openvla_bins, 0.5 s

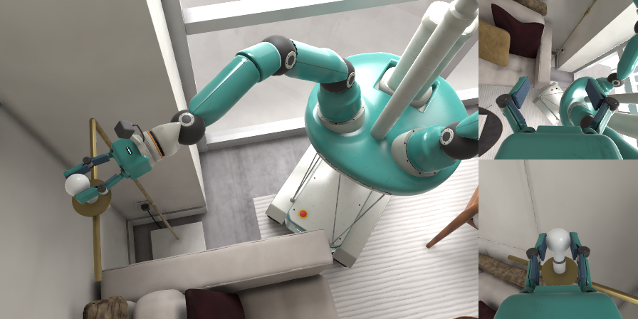R -300 48 713, -84 48 -25, -54 -76 35, 40. L 521 135 733, -79 14 59, -16 -99 3, 96. Camera 2063, -1 -40 -91

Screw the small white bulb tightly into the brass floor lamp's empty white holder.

129 129 129 128 156 189 81 128 128 128 128 128 128 255
